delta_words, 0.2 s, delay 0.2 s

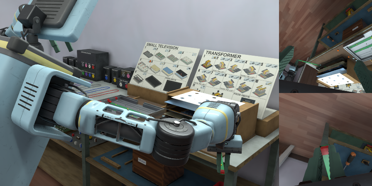R 302 525 903, 5 100 -1, -98 5 19, 13. L -331 179 1300, 44 88 -19, 25 9 96, 110. Base. Camera 1353, 1 28 96, 100 -3 0

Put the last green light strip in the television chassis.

R left 16 near 79 tipaway 0 close 6 L right 0 B500500500
